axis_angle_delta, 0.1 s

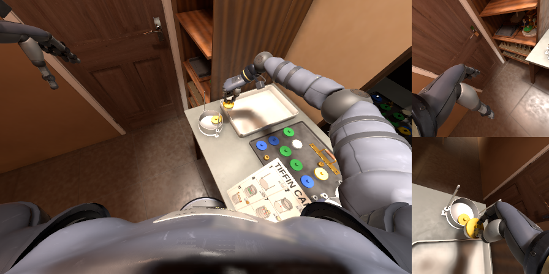R 626 -119 976, 0 1 -100, 4 100 1, 2, tips 15 35 124, 16 58 126, 7 45 63, -10 43 56, -22 41 51. L 480 401 1242, 0 0 -100, -100 0 0, 96, tips 15 12 123, 21 -106 124, 4 -106 125, -13 -107 122, -28 -104 102. Base. Camera 118 0 1484, 51 0 -86, 0 -100 0

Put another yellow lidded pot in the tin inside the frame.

right position: -2.8 4.8 -1.1; rotation: -0.01 -0.01 1.00 7.4; gripper: 0.0; thumb: 0.1 1.2 -0.4; index: 0.1 -1.2 -0.4; middle: 0.0 0.0 0.0; ring: 0.0 0.0 0.0; little: 0.0 0.0 0.0
left position: 0.0 0.0 0.0
base: 0.0 0.0 0.0
